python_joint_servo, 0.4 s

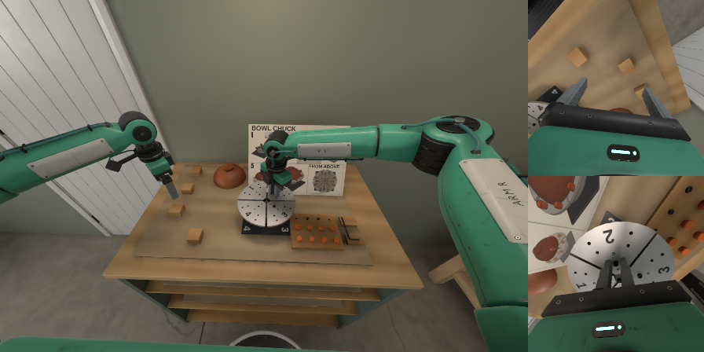R joints 98 18 -107 91 -82 75 119, 595 -18 114, 0 1 -100, -75 -67 -1, 16. L joints 90 62 -85 109 91 -95 2, 546 342 186, -1 0 -100, 70 71 0, 104. Torso joints 655. Base. Camera 140 5 603, 75 3 -66, 3 -100 0
right.servo_j([1.712, 0.311, -1.865, 1.583, -1.435, 1.310, 2.078])
right.gripper.move(0.016)
left.servo_j([1.565, 1.086, -1.478, 1.899, 1.596, -1.658, 0.038])
left.gripper.move(0.104)
torso.move(0.655)
base.move(0.000, 0.000, 0.000)

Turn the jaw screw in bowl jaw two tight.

right.servo_j([1.689, 0.319, -1.835, 1.587, -1.465, 1.329, 1.175])
left.servo_j([1.563, 1.086, -1.479, 1.899, 1.595, -1.657, 0.038])
torso.move(0.656)
